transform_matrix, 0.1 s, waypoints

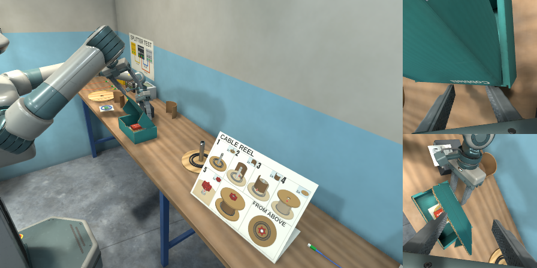R 627 21 286, 53 -2 -85, 68 -59 44, 90. L 730 57 56, -11 -50 -86, -3 86 -50, 60. Base. Camera 95 -1136 755, 59 63 -51, 76 -64 8
right matrix: 0.506 0.679 0.532 0.627 0.807 -0.590 -0.015 0.021 0.304 0.438 -0.846 0.286; gripper: 0.090
left matrix: -0.994 -0.028 -0.105 0.730 0.029 0.864 -0.502 0.057 0.105 -0.502 -0.858 0.056; gripper: 0.060
base: 0.000 0.000 0.000

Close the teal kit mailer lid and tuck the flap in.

right matrix: 0.526 0.692 0.494 0.637 0.802 -0.597 -0.017 0.018 0.284 0.405 -0.869 0.279
left matrix: -0.994 -0.028 -0.105 0.730 0.029 0.864 -0.502 0.058 0.105 -0.502 -0.858 0.057
base: 0.000 0.001 0.000
